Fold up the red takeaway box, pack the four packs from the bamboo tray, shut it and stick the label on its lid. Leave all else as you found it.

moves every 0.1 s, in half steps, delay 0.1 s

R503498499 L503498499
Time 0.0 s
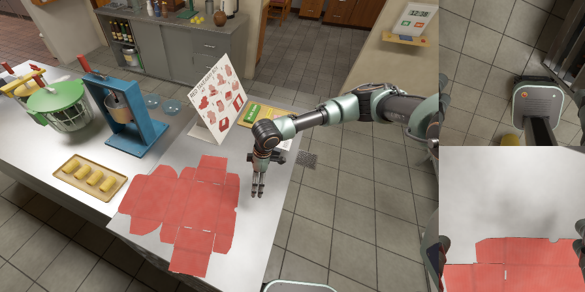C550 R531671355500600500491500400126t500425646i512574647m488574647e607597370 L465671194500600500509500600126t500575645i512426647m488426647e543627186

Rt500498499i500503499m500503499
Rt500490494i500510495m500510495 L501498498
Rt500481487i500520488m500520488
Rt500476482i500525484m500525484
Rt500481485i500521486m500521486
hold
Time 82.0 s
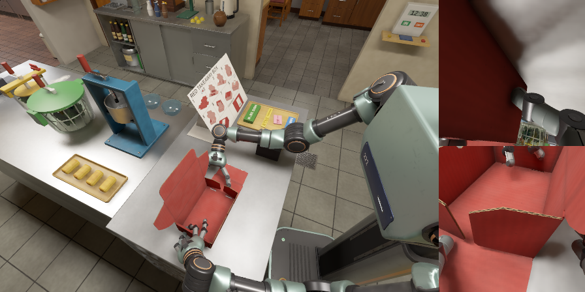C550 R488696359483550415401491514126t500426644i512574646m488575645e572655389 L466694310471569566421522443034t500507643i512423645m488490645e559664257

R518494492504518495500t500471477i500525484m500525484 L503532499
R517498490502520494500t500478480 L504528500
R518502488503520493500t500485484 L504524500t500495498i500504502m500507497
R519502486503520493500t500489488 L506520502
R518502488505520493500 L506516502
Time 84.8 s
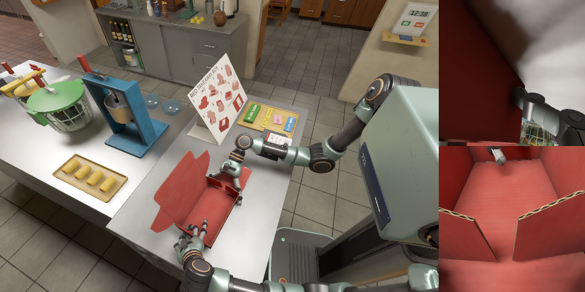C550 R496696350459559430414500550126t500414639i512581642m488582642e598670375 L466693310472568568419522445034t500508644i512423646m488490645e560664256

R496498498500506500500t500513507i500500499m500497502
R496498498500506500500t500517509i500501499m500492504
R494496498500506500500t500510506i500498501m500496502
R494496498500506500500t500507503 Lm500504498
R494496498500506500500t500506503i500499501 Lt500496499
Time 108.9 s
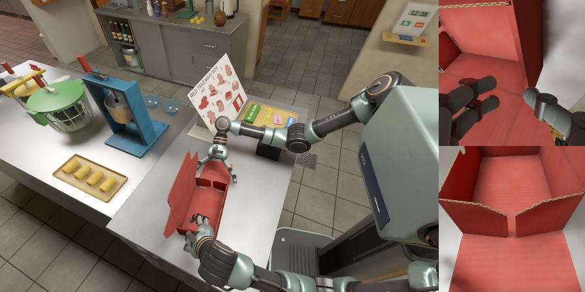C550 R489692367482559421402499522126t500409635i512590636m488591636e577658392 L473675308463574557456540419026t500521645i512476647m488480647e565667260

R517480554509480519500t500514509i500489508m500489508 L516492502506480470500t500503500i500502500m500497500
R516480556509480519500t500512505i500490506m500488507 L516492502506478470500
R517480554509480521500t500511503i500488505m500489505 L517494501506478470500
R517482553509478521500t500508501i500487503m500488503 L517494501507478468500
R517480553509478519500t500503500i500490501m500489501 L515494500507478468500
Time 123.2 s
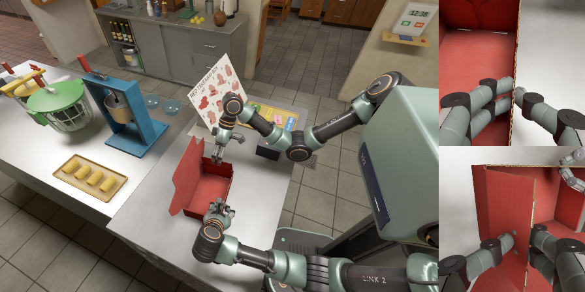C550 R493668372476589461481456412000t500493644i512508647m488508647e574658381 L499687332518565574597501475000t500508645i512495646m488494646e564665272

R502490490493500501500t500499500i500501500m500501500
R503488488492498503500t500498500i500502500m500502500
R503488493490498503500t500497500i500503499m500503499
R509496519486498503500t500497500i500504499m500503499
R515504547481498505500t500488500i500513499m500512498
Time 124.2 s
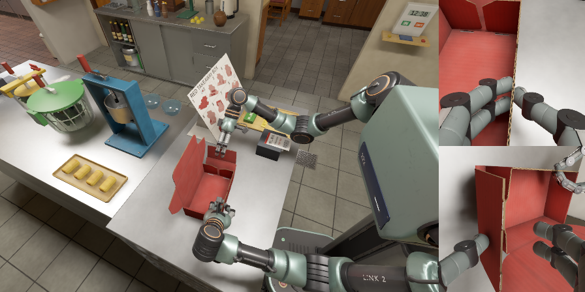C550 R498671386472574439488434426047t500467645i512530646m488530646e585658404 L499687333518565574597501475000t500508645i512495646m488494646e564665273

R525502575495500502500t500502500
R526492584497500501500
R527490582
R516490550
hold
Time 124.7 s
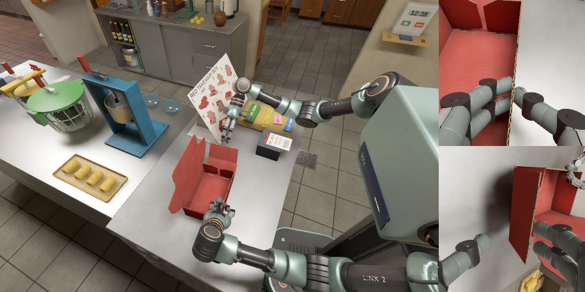C550 R504671406471570435490430429045t500468645i512530647m488530647e594652421 L499687333519565573597501475000t500508645i512495646m488494646e564665273

hold
hold
hold
R503498499
R505512504
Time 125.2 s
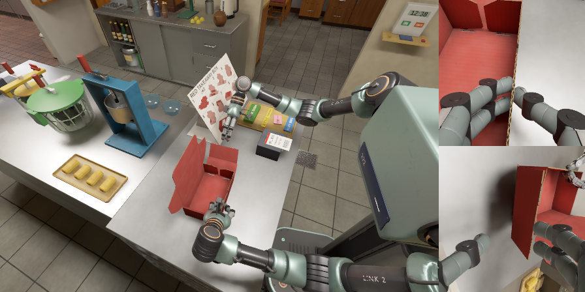C550 R504671407471570435490430429045t500469645i512530647m488530647e594651422 L499687333519565574597501475000t500508645i512495646m488494646e564665273

R508538512497500501500
R510558517495500502500
R512564518493500501500
R501550492490500503500
R485522442485498505500
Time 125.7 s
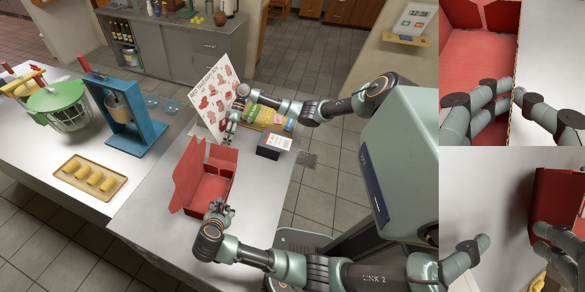C550 R505683410470567432491427433045t500469645i512530647m488530647e597653422 L499687333519565573597501475000t500508645i512495646m488494646e564665273

R476502410484498507500
R474494405487498505500
R476490412490498503500
R478488417493500501500
R481486425
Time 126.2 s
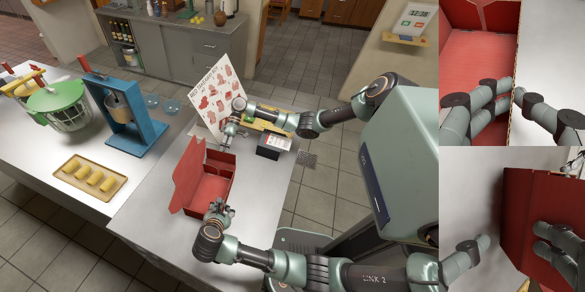C550 R499684388469557424495419442045t500469645i512530647m488530647e593659411 L499687333519565573597501475000t500508645i512495646m488494646e564665273

R482488432504500500500
R484492439515502500500
R485500448524504504500
R489510463529506508500
R493516480530506510500i500501500
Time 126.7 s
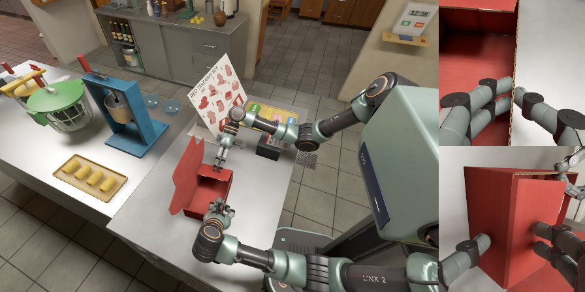C550 R494683373467565431495426433045t500469645i512530646m488530647e589663397 L499687333518565574597501475000t500508645i512495646m488494646e564665273

R497520492530506510500
R496522494531506513500
R496516494524506510500t500500501
hold
R503500499504500502500t500502500i500498500m500498500
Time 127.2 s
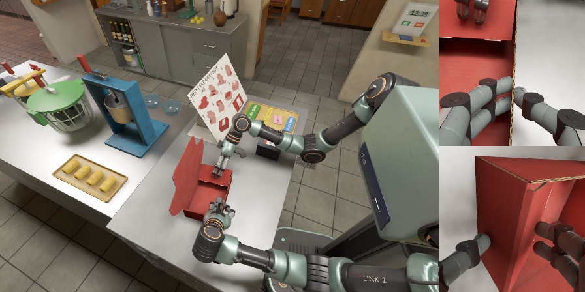C550 R492688371457575450497444417046t500468645i512531646m488530647e592667385 L499687333518565574597501475000t500508645i512495646m488494646e564665273

Rt500506498i500496499m500495499
R503500499500500500500
Rt500505499 L503498499
Rt500502500i500497500m500499500
Rt500501500i500498500m500501500
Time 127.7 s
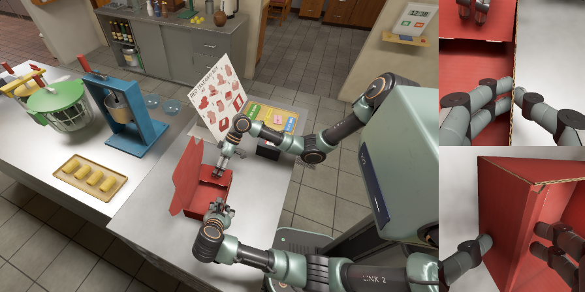C550 R492688371457576451497444417040t500471645i512530646m488526646e592667385 L499687333518565574597501475000t500508645i512495646m488494646e564665273

Lm500516492
R499500502507500503500t500505499i500496500m500499500 Lt500475485i500522488m500519490
R496504505518498509500m500498500 L502498501t500474484m500520489
R493506506524498514500 L504498502
R492506508526498515500t500503500i500495500m500497500 L504498502i500522487
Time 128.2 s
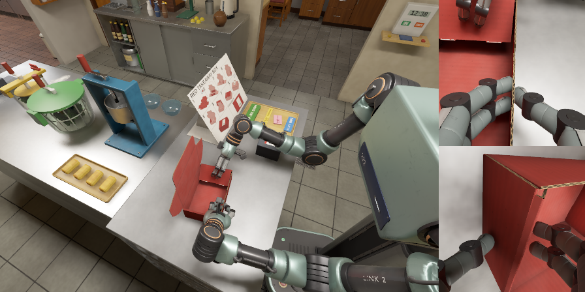C550 R491689372454577457500451413036t500474644i512528646m488525646e593668383 L499687333518565574597501475000t500507645i512495646m488494646e564665273

R492508508526498515500t500504500i500494499m500497500
R492508508527498513500t500505499m500496499 L501498503
R494508508527498513500t500506499i500493499m500495499
R494508508526498515500t500506499i500493499m500495499 L502498501
R494508508526498515500t500506499i500493499m500495500 L504498502
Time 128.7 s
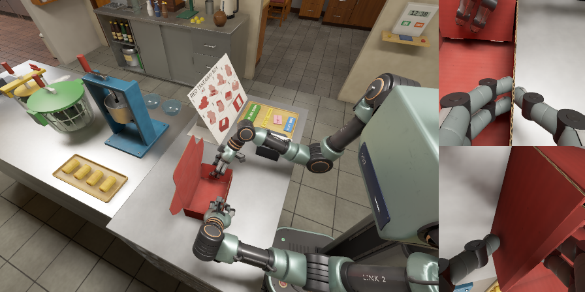C550 R489691375444579475507474404026t500480644i512524646m488520645e595669375 L499687333518565574597501475000t500507645i512495646m488494646e564665273

R492508508526498515500t500506498i500492498m500494499
R496506505520498510500t500506498i500491498m500494499
Rt500506499i500490498m500494499
Rt500506499i500490498m500495499
Rt500506499i500489498m500495499
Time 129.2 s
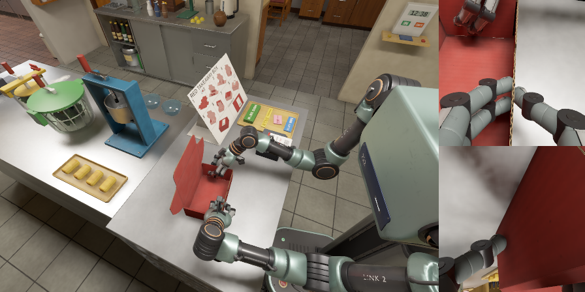C550 R487693376438577486510490401013t500486642i512520645m488513644e599670368 L499687334518565574597501475000t500507645i512495646m488494646e565665274

Rt500508498i500488497m500495499
Rt500509497i500488497m500494499
Rt500510496i500488496m500494498
Rt500511496i500488497m500493498 L502498501
Rt500512495i500488496m500493497
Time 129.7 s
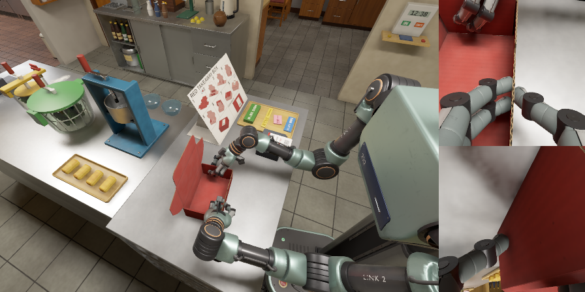C550 R487693376438577486510490401006t500489643i512514645m488509644e599670368 L499687334518565574597501475000t500507645i512495646m488494646e565665274

Rt500512495m500492497
R501498498t500514494i500489496m500492497
Rm500491497
R503500497504498506500t500514493i500488495
R505504498509494515500t500513494i500489496
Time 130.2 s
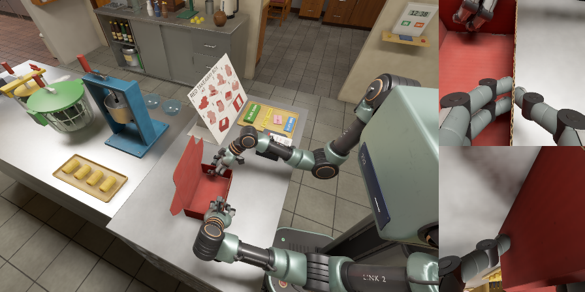C550 R487693377437577486510490401002t500491643i512512645m488507644e598670368 L499687334518565574597500475000t500507645i512495646m488495645e565665274

R505506498511494520500t500510496i500491497m500494498
R507512499511494522500t500508497i500492498m500496498
R507518499508494516500t500508497i500494498m500497499
R504526500505494509500t500507497m500498499
R504534502
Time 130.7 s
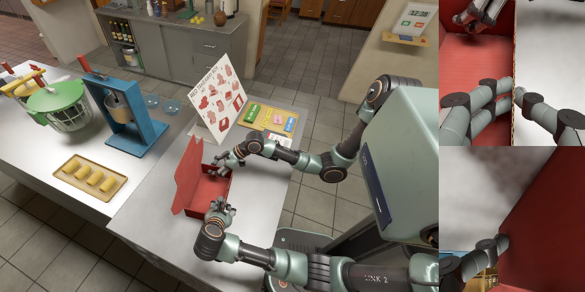C550 R487693376428568490513500401003t500489644i512512645m488506644e605671365 L500687334518565574597501475000t500508645i512495646m488495645e565665274

R506540502t500507497m500499499
R506540502
Rt500507498m500499500
Ri500495499
Rt500507498
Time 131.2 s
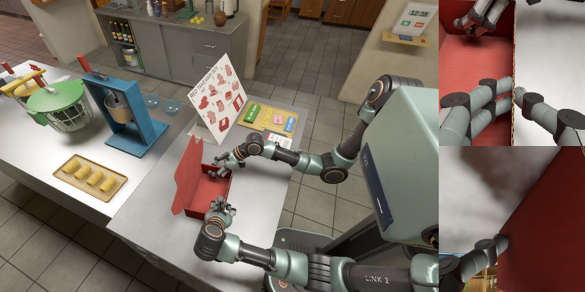C550 R487694376428569492512500401004t500488644i512512645m488507644e605671364 L500686334518565574597501475000t500508645i512495646m488495645e564664274

Rt500506498m500499500 Lt500476486i500520489m500517491
R504522502t500503499i500498499 Lt500489495i500510496m500508497
R504510502500490506500t500499500i500500499m500501500 L497500501t500501500i500499500m500499500
R503500503t500498500i500502500m500502500 L497498501t500502500i500498500m500498500
R501488503499490508500t500498500i500503500m500504500 L500494500t500502500i500497500m500497500
R503482503481492503500t500497499i500505500m500505500 L502466486500502500500t500502499i500496500m500496500
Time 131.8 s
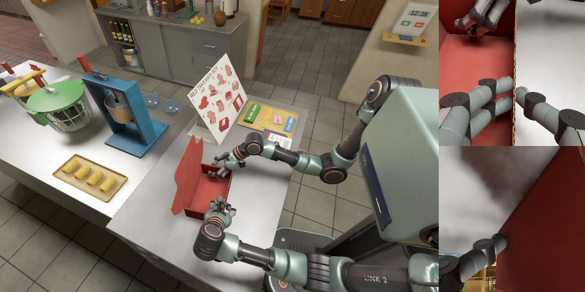C550 R487694376429570491513501401007t500486645i512513645m488507644e605671364 L499687334519565574597501475000t500511646i512494647m488494646e564665274

R506480507457498493500t500492500i500510501m500512501 L504426465500506500500t500509499i500489500m500489500
R507482509443502485500t500491501i500511501m500512502 L512414440t500514500i500485500m500485501
R505484509440504484500t500493501i500506501m500510502 L521424422t500511500
R507488516457502489500m500506501 L522454436
R512494529481500494500 L512480470t500502500
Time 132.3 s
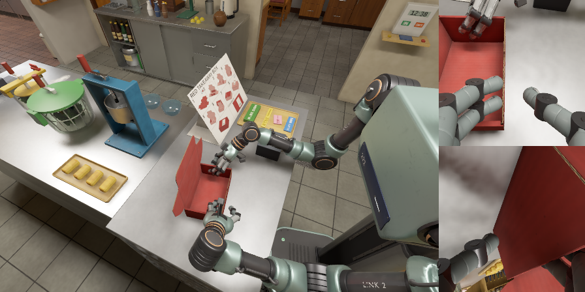C550 R488690377434567466511465407028t500477645i512523646m488519646e602671382 L501671323520565573596501473025t500522645i512481646m488480646e561664265

R517498548 L504496495
R520500567m500501500
R520500562
R514498545
R508484518
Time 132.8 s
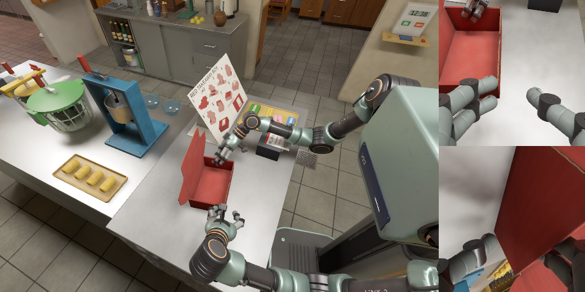C550 R491690389436566461510457410030t500476645i512523646m488523646e606668399 L502669319521565573596500473030t500524645i512477646m488477647e561665261

R502464501
R503444497
R511432500
R529432503
R547442502
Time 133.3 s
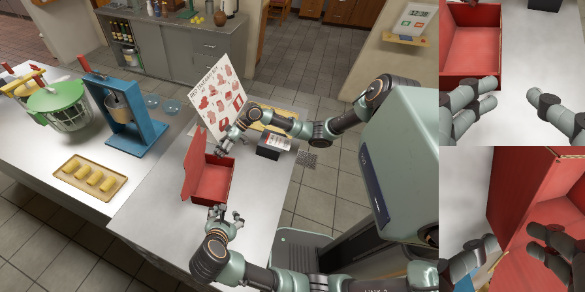C550 R493679393436566461510457410030t500476645i512523646m488523646e606665405 L502669319521565573596500473030t500524645i512477646m488477647e561665261

R541462500
R520484498
hold
hold
hold
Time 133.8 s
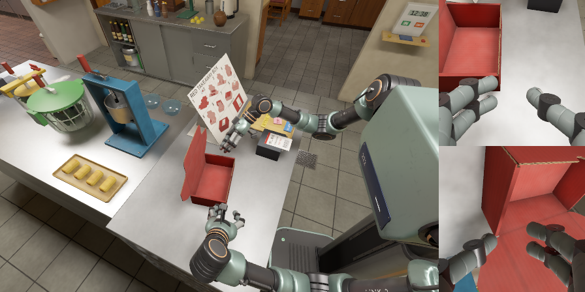C550 R500671393436566461510457410030t500476645i512523646m488523646e611663411 L503669319521565573596500473030t500524645i512477646m488477647e561665261

hold
L483504532502496501500
L461510564504494500500
L452512580505492498500
L454516576505492498500
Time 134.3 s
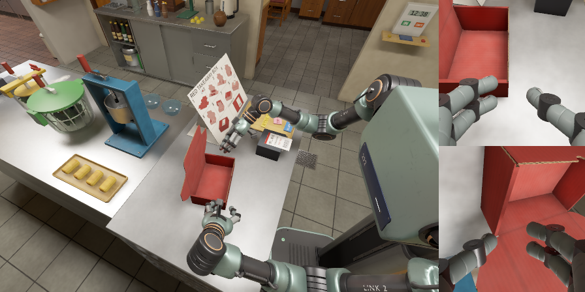C550 R500671393436566461510457410030t500476645i512523646m488523646e611663411 L498670325519564575597501475030t500524645i512477646m488477647e559663267

L469526554504492500500
L484536533
L497532512
L500520504
L502514501
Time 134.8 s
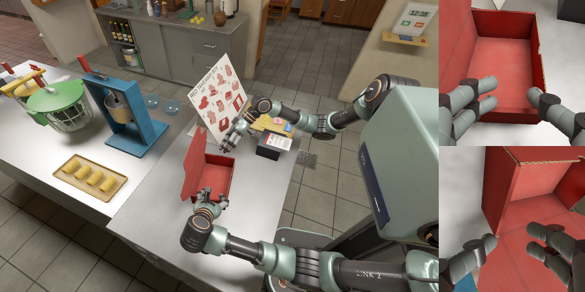C550 R500672393436566461510457410030t500476645i512523646m488523646e611663412 L491677339516562577598500479030t500524645i512477646m488477647e556660276

L502510501
L503508499
hold
hold
hold
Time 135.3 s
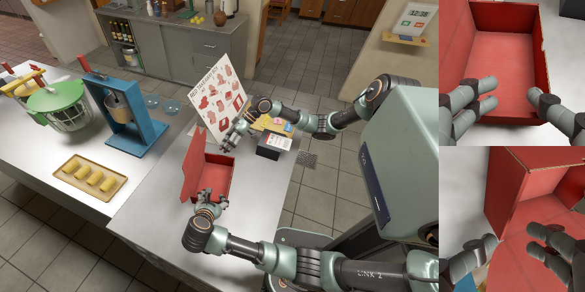C550 R500672393436566461510457411030t500476645i512523646m488523646e611663411 L491680339516561577598501479030t500524645i512477646m488478646e557660276

L503488499503500499500m500498501
L501478498510500497500
L501478498521500496500
L502486496533500494500m500500499
L503494497538500492500m500501499
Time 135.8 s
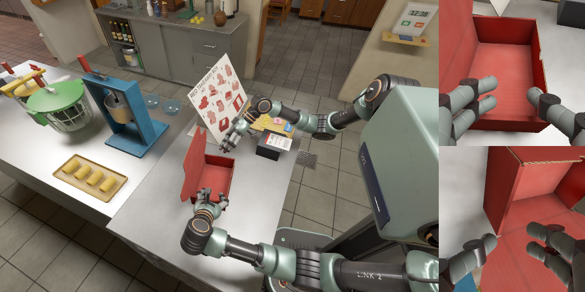C550 R500672393436566461510457411030t500476645i512523646m488523646e611663411 L491677340517555582598501479030t500524645i512477646m488476647e557661274

L503498497536500491500
L503506499526500494500
L503514499514500497500
L502516501
L502514501
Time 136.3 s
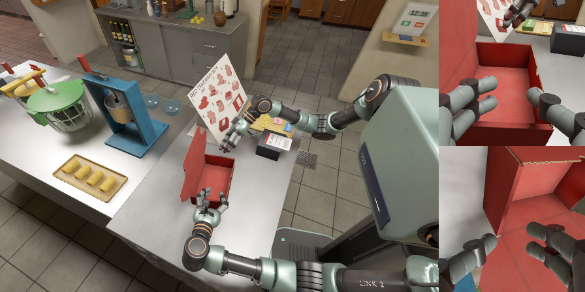C550 R500672393436566461510457410030t500476645i512523646m488523646e611663411 L491677340520531593598500479030t500524645i512477646m488477646e557662268

L502512501
L502512501
hold
hold
Lm500500501
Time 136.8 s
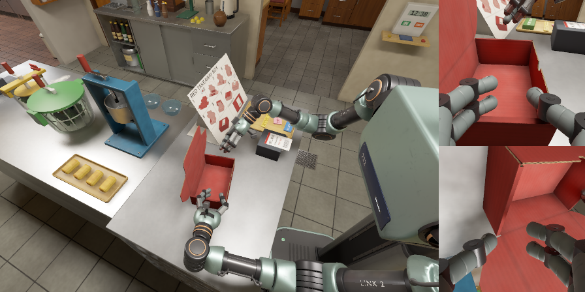C550 R500671393436566461510457410030t500476645i512523646m488523646e611663411 L491680340519531593598501479030t500524645i512477646m488477646e557662268

hold
L503506499
L504512500
L504518500m500499500
L503524499
L503528497
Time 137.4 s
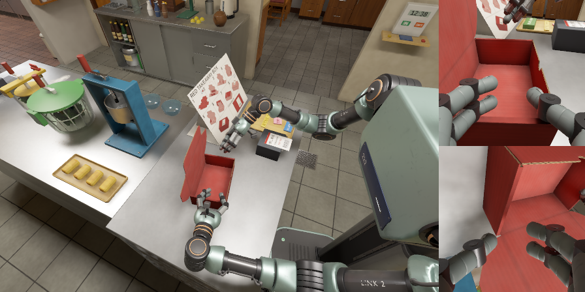C550 R500671393436566461510457410030t500476645i512523646m488523646e611663411 L491680341519531593598503479030t500524645i512477646m488477647e557662269

L503528497
hold
hold
hold
hold
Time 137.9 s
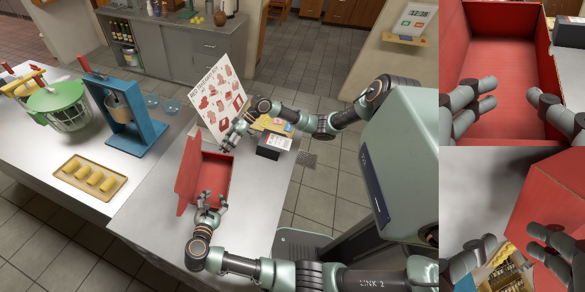C550 R500672393436566461510457410030t500476645i512523646m488523646e611663411 L491683340519532593598502479030t500524645i512477646m488477647e557662269

L504502500t500501501
L504496502m500501500
L504494502
L504494502
L504494500
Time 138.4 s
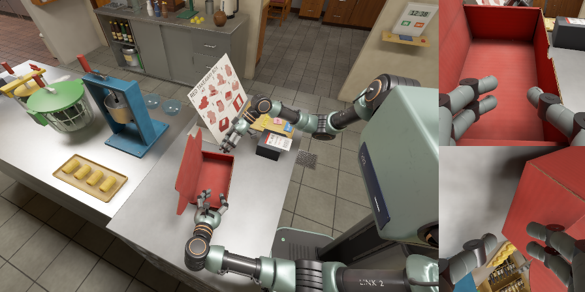C550 R500672393436566461510457411030t500476645i512523646m488523646e611663411 L491682341519532593598501479031t500525646i512477646m488477647e557662269

L504492500
L503492499
L503492499
L500492500
L502492501
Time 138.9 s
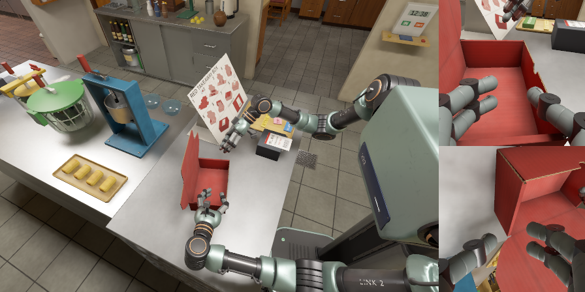C550 R500672393436566461510457410030t500476645i512523646m488523646e611663411 L491681341520531593598501479030t500525646i512477646m488477647e558662269

L502492501
L503492499
L503490499
L503490499
L502488496
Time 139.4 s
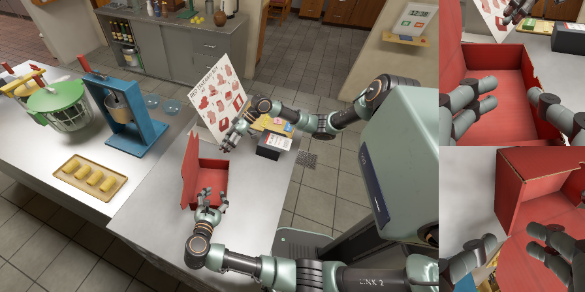C550 R500672393436566461510457410030t500476645i512523646m488523646e611663411 L491679342520531593598500479030t500525646i512477646m488477647e558662270

L500484494
L499470487
L498458480
L498468484
hold
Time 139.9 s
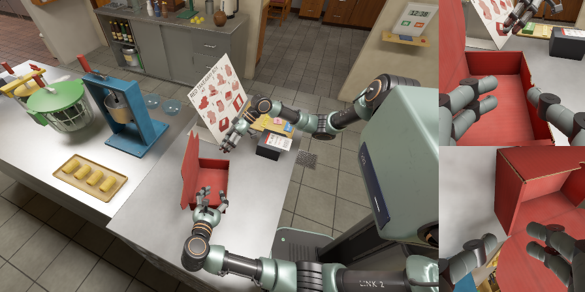C550 R500672393436566461510457411030t500476645i512523646m488523646e611663411 L491672339519531593598501479030t500525646i512477646m488477647e557662268

L503498499
hold
R499500497502498501500t500504500i500496500m500496500
R485504489513494501500
R469510481523488501500t500504500i500496500m500496500
R461512475528484501500t500504500i500496500m500496500
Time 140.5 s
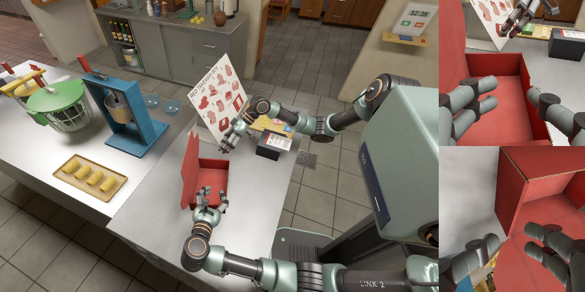C550 R498673392437568463513462409024t500479645i512520646m488520646e609664409 L491672339520531593598501479030t500525646i512477646m488477647e557662268

R459514474530484501500t500504500i500496500m500496500
R461514475530484501500t500504500i500496500m500496500
R466518477530486501500t500504500i500496500m500496500
R475530483522490500500t500504500i500496500m500496500
R487542490513494501500t500504500i500496500m500496500
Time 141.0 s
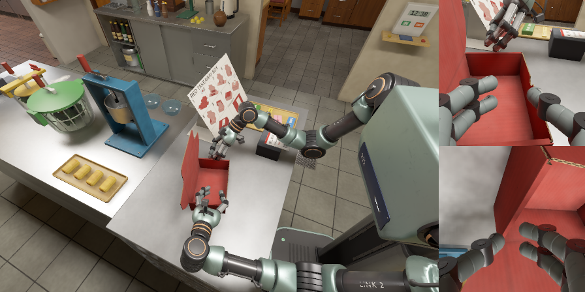C550 R487678386441576473527487405014t500484645i512515646m488515646e594667391 L491672339520531593598500479030t500525646i512477646m488477647e557662268

R497548497t500504500i500496500m500496500
R503546499t500504500i500495500m500495500
R503528499t500499500i500501500
R503512499i500500499m500495500
Rm500495500
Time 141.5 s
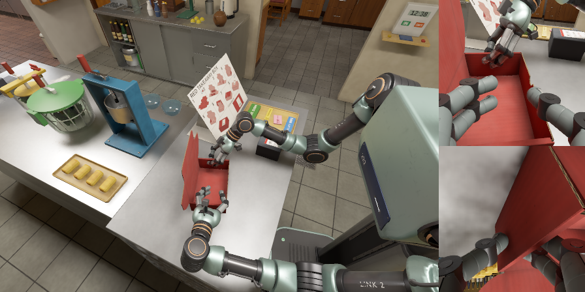C550 R486688385441576474529490405007t500487646i512513647m488509646e595668386 L491672339520531593598500479030t500525646i512477646m488477647e557662268

Rt500502499i500497499m500499499
Rt500508497i500494498m500497498
Rt500512495i500490497m500494496
Rt500513495i500490497m500492496
hold
R504496500
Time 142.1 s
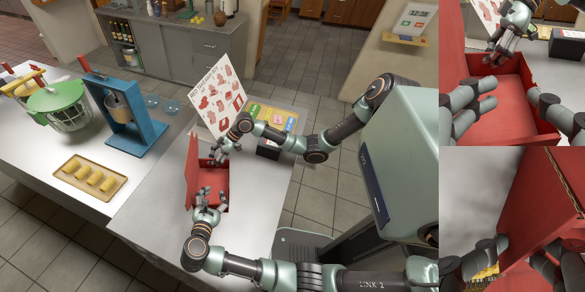C550 R486688385441576474529490405003t500489645i512511646m488507646e595668386 L491672339520531593598500479030t500525646i512477646m488477647e557662268

R518496503500506500500m500492496
R531498508500512500500
R541498510500516500500
R541498510500516500500
R541498510500516500500
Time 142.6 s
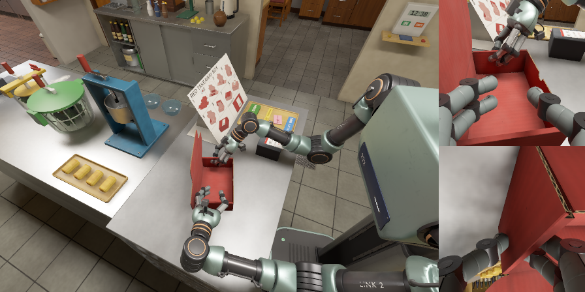C550 R491688387439577479521490403003t500489645i512510646m488507646e601670386 L491672339520531593598500479030t500525646i512477646m488477647e557662268

R537498509500514500500
R524498505500508500500
R510498502
hold
hold
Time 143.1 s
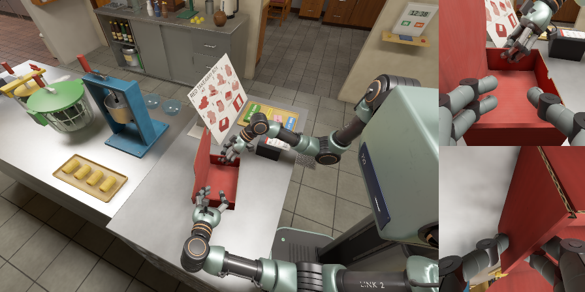C550 R498688389438577485512490401003t500489645i512510646m488507646e609671386 L491672339520531593598500479030t500525646i512477646m488478647e557662268

Rt500505498i500496498m500496498
Rt500501500i500499500m500499500
Rt500498500i500502500m500502500
Rt500497500i500503500m500503500
Rt500496500i500504500m500504500
Rt500492500i500508500m500510500
Rt500484500i500515500m500518500
Rt500477500i500522500m500525500
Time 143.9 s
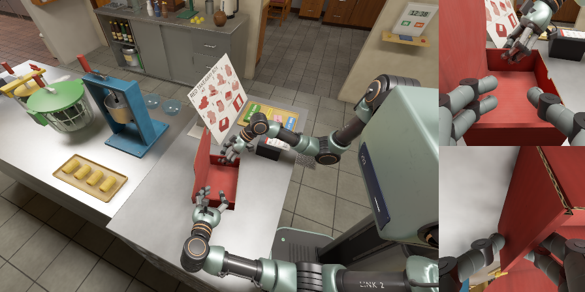C550 R498688389438577484512490401016t500482645i512517646m488514646e609671386 L491672339520531593598500479030t500525646i512477646m488478647e557662268

Rt500480500i500521500m500523500
Rt500487500
Rt500494500m500508500
hold
hold
hold
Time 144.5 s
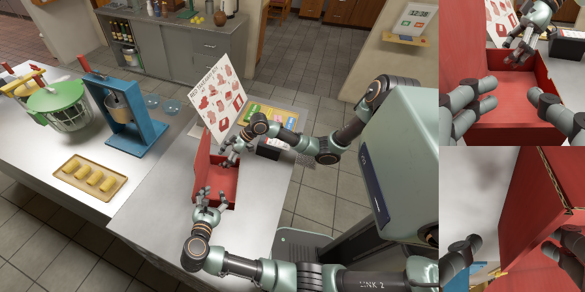C550 R498688389438577484512490401062t500460645i512539646m488539646e609671386 L491672339520531593598500479030t500525646i512477646m488478647e557662268

hold
R503496499
R504476502
R504440506500502500500
R513424527500516496500
R530436558499540487500
R543456580498558480500
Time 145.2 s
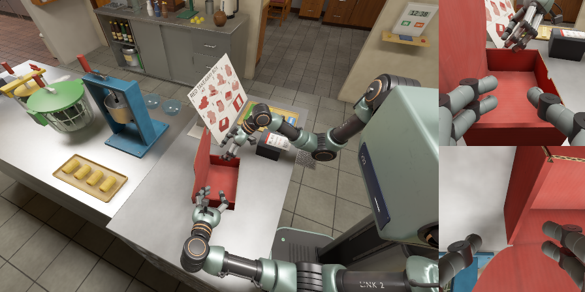C550 R500678392438577487507490401063t500459645i512539646m488539646e606670389 L491672339520531593598500479030t500525646i512477646m488478647e557662268

R550468594494568478500
R552478599491570479500
R551486601489570480500
R552492604486572481500
R553496602483572484500
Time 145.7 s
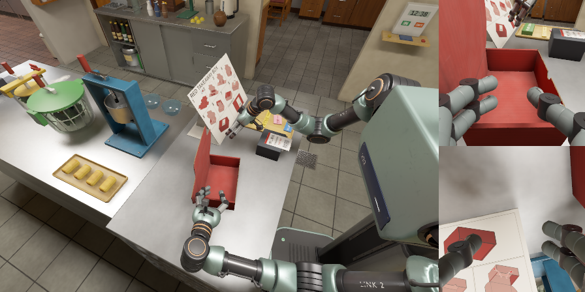C550 R513671420457589516443487419063t500459645i512539646m488539646e605664408 L491672339520531593598500479030t500525646i512477646m488478647e557662268

R551498601479570487500
R552498604479570487500
R554502605479572487500
R552506604479572489500
R551510601477570488500
